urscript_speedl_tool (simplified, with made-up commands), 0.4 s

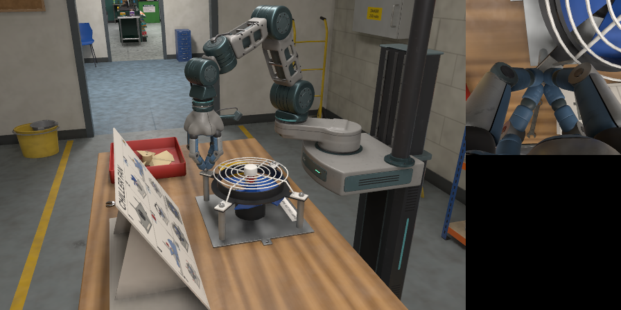R -83 469 1082, 0 100 0, -55 0 -83, 6, tips 0 -12 157, 13 0 158, 0 13 158, -12 0 158. Base. Camera 597, 0 38 92, 100 1 0

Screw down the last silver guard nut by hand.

speedl(in_tool([-0.001, 0.001, 0.000, 0.00, 0.01, -2.09]), a=5)
rq_move(247)
set_thumb([0.000, 0.000, 0.000])
set_index([0.000, 0.000, 0.000])
set_middle([0.000, 0.000, 0.000])
set_ring([0.000, 0.000, 0.000])
set_base([0.000, 0.000, 0.000])
